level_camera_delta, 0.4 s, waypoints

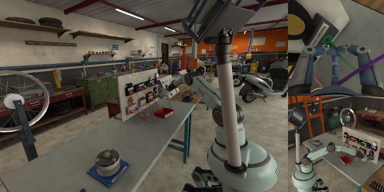R 170 451 1480, -55 67 50, 66 72 -23, 1, tips 0 -7 131, 9 3 133, -9 3 133. Base. Camera 1333, -1 28 96, 100 5 0

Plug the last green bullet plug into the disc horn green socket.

R491500505500500500499t500505497i488494491m513494490 B500500500
